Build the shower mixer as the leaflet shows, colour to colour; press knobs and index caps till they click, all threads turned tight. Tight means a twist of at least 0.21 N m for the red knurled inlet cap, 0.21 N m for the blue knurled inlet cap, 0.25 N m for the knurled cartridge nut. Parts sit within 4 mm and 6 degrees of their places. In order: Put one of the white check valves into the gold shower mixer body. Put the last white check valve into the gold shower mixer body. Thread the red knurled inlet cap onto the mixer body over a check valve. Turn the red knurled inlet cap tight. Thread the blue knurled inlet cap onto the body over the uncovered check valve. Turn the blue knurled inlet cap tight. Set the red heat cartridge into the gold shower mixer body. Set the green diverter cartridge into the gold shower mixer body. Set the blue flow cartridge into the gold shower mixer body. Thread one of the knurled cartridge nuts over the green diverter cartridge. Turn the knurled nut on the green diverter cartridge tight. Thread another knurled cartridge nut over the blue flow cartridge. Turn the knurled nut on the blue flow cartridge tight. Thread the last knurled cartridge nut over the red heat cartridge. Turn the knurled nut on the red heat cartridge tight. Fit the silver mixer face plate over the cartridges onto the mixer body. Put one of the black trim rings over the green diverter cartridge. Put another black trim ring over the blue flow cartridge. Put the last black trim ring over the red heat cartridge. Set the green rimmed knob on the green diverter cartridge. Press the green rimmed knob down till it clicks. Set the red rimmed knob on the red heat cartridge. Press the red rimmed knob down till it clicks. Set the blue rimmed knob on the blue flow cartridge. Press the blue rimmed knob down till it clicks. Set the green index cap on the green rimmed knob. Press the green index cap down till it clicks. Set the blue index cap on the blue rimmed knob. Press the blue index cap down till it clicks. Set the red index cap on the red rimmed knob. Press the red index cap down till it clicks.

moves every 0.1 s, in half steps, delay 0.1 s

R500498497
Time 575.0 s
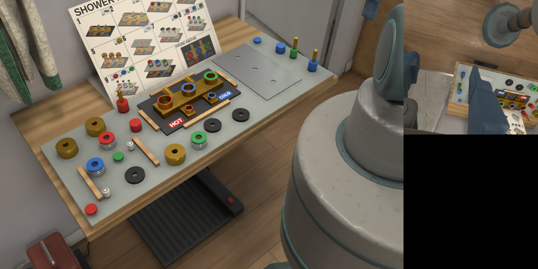C547 R597625464500600499419499441090e583488405

B504500500
B511501500
B516501500
B513501500
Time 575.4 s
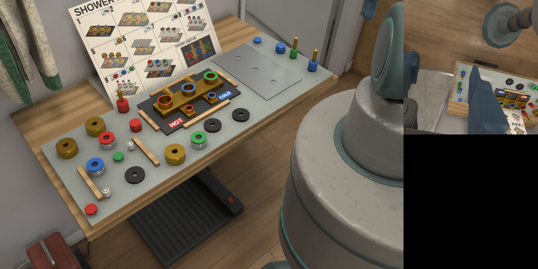C547 R595625465500600499419499441090e582488406

hold
hold
R503494492
hold
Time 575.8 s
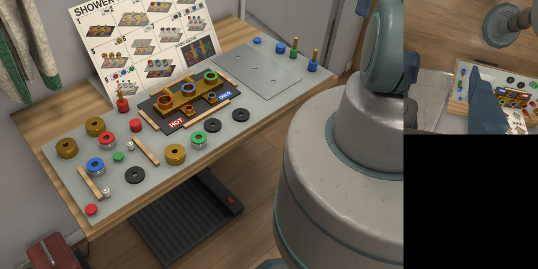C547 R594625467500600499419499441090e580488408

hold
hold
hold
hold
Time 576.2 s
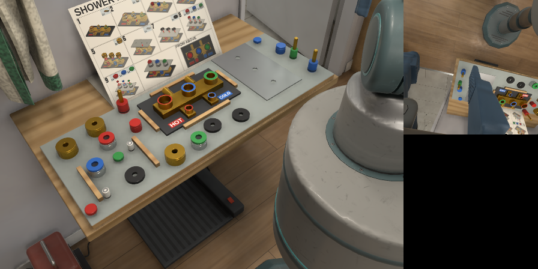C547 R593625467500600499419499441090e580488409

R500498497
R500506497e500512503
R499520499e500524503
R499534496e500538503
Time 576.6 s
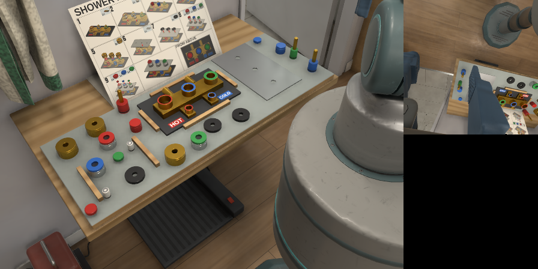C547 R593627467500600499419499441090e580488409

R500546497e501546507
R500552497e501550510
R500548497e501548507
R499540499e500544503
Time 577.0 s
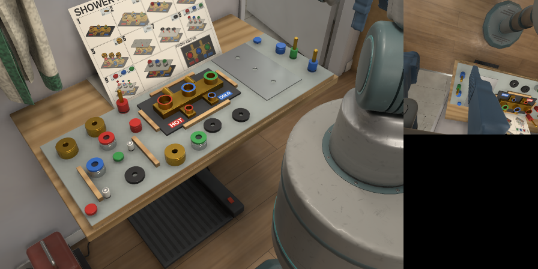C547 R593637467500600499419499441090e581497410

R499538496e499544501
R500540497e500544503
R500538497e500544500
R499540499e500544500
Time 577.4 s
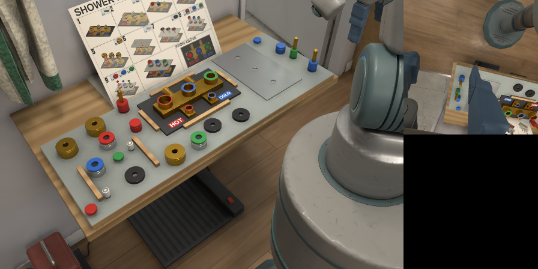C547 R593646467500600499419499441090e581506410

R500542497e499546501
R500544497e500548503
R500542497e500548503
R499538499e500544500
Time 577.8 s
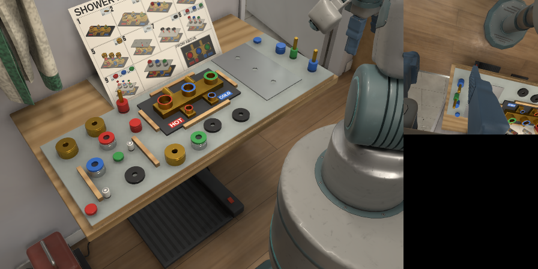C547 R593656467500600499419499441090e581517410

R500530497e499540496
R500518497e499530493
hold
hold
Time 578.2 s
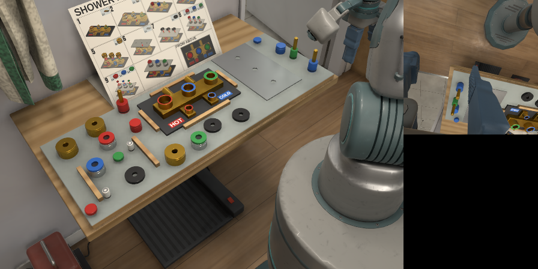C547 R593660467500600499419499441090e580523409

hold
hold
hold
R489488491500498500460
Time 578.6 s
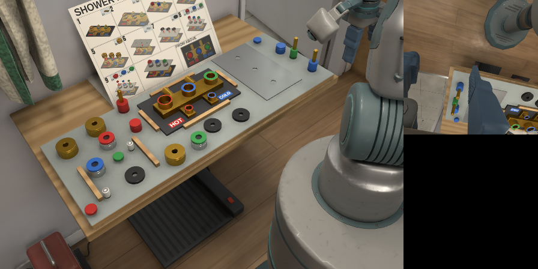C547 R593660467500600499419499441090e580523408

R475478483500494500460
R445480466500486500460
R422490450500480500500
R403500440500476500460
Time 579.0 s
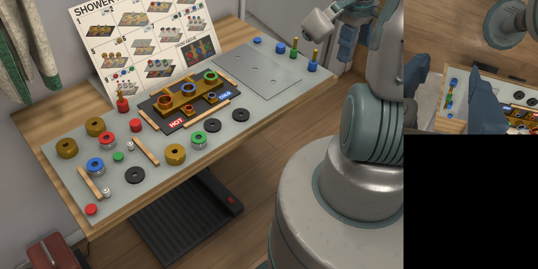C547 R586658463500600499423499436064e577520405

R399502439500474500472
R398504437501474501500
R398504437500474503500
R398506437500474503500
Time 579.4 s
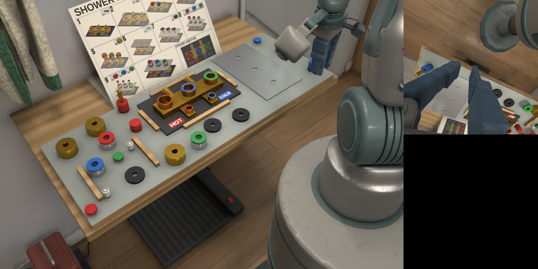C547 R564659449501600500438500422023e566516396

R396504439499472501500
R396504439499472501500
R398504437500474503500
R398506437500474503500
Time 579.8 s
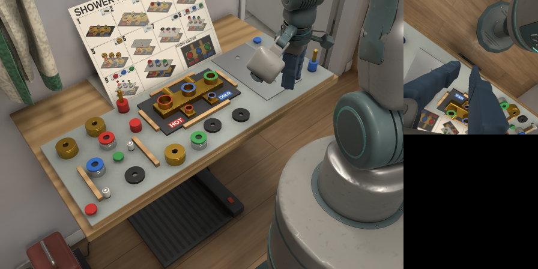C547 R543660437501600500454500411023e557514390

R398506437500474503500
R396504439499474501500
R396504439497474503500
R395504440499474504500
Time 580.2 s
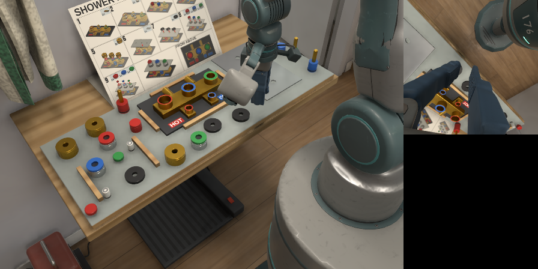C547 R526661426502600500468501405023e551514387

R395504440499474504500
R396504439500474503500
R396506439499474501500
R398506440499472501500
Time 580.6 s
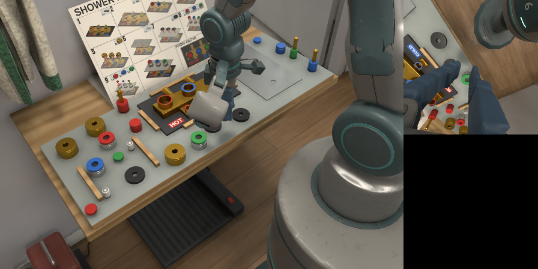C547 R502662412501600501488501401023e538515382

R398506440497472503500
R398504440499474504500
R398504440499474504500
R396504442499474501500
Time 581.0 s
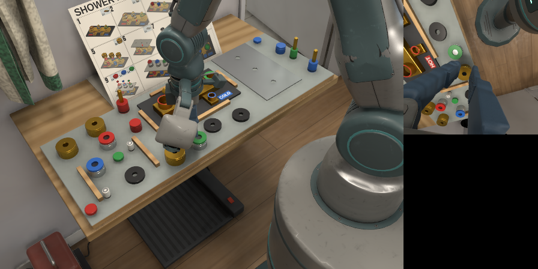C547 R485664402501600501505501400023e529518379

R396504442499474501500
R396504442499474501500
R398504440497474503500
R398504443497474503500
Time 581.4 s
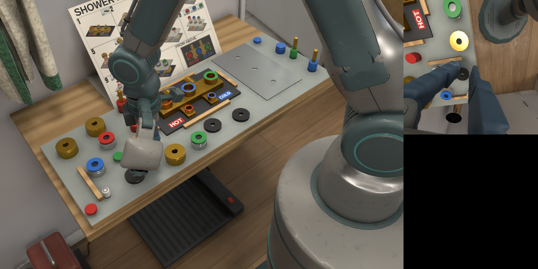C547 R464665390501600501523500403023e518522373

R399504444500474503500
R406508449500476503500
R420512455499478501500
R451518472499486501500
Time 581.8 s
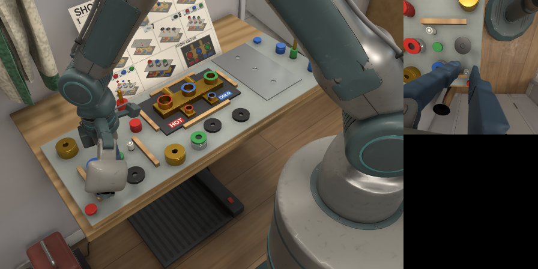C547 R444667379501600501540500408023e506529368

R479518487
R497512497
R501504499
hold
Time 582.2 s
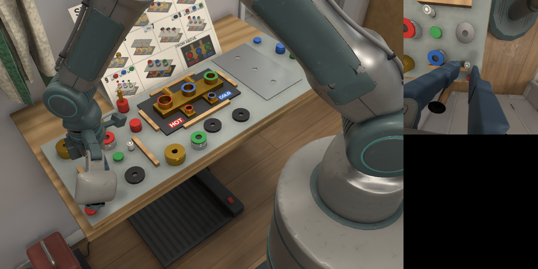C547 R439670376501600500544500410023e501533367

R503500500
hold
hold
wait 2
R504494499
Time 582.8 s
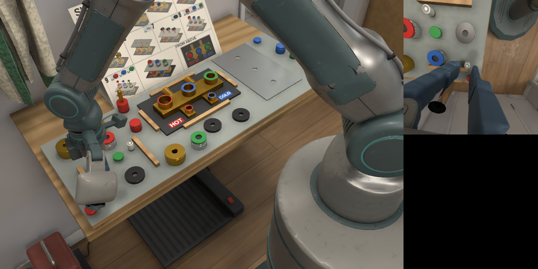C547 R439670376500600500544500410023e501534367

hold
hold
hold
R504510499
R504528499
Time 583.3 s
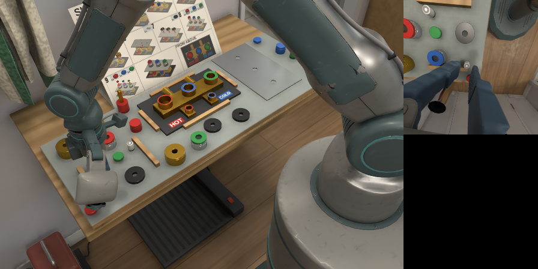C547 R440670376500600500544500410023e501533367

R506550497
R504560496
R506556497
R503540500
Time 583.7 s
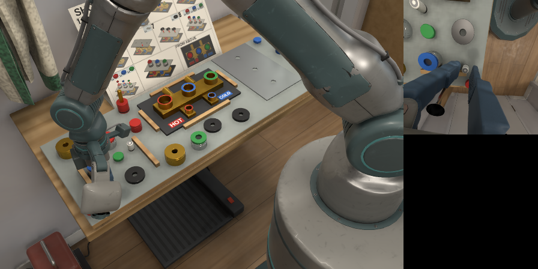C547 R440679376501600500544500410023e496538367

R501522504
R501510504
R500504503
hold
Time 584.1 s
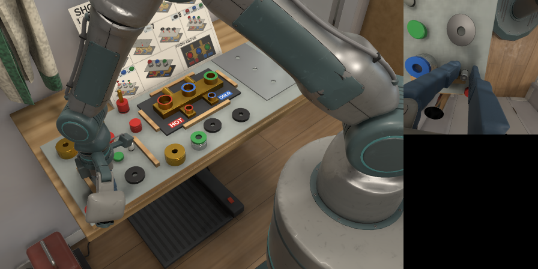C547 R440686376500600500544500410023e492542368

hold
R503496500500500500484
hold
hold
hold
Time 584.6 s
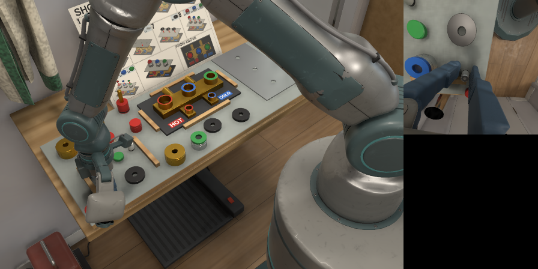C547 R440686376500600500544500410020e492542368

hold
hold
hold
hold
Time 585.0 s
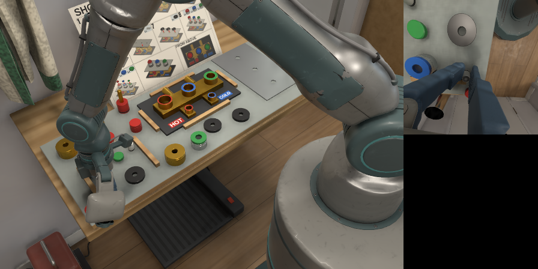C547 R440686376500600500544500410014e492542368

R503482497
R504468501
R514456514500508500500
R526456533500520500500
R543462556499536501500
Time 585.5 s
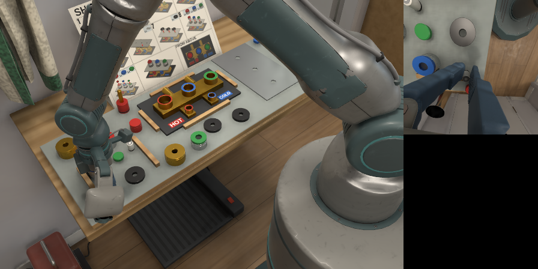C547 R441681377500600500542500409014e495539368

R557474576499546499500
R565482587499552499500
R563484589500552500500
R565486587500552500500
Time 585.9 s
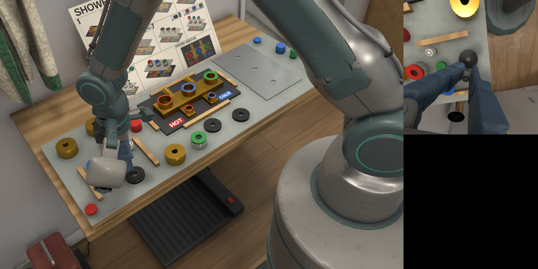C547 R452675393500600498509498400014e505532379

R564484586500554500500
R565484587501554499500
R565484587501552499500
R563484589499552499500
